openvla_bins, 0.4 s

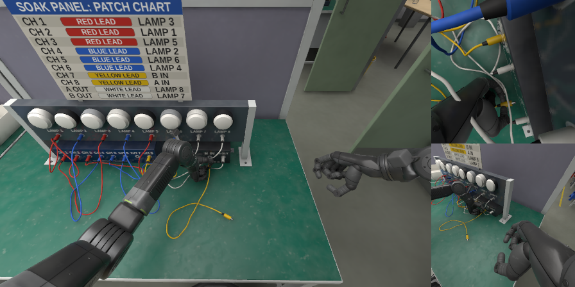R 279 108 524, -46 74 50, -31 -66 69, 13, tips 17 27 106, 17 67 108, 6 44 74, -10 40 66, -21 39 59. L -16 93 804, 81 6 58, 47 -67 -58, 1, tips 17 -34 107, 22 -55 108, 7 -45 62, -10 -43 55, -22 -42 50. Base. Head 0 47. Camera 1485, 0 -68 -73

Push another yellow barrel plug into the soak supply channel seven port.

128 128 128 128 128 128 34 128 128 128 128 128 128 128 128 128 128 128 128 128 128 128 128 126 130 128 128 128 1 128 128 128 128 128 128 128 128 128 128 128 128 128 128 128 128 128 128 128 128
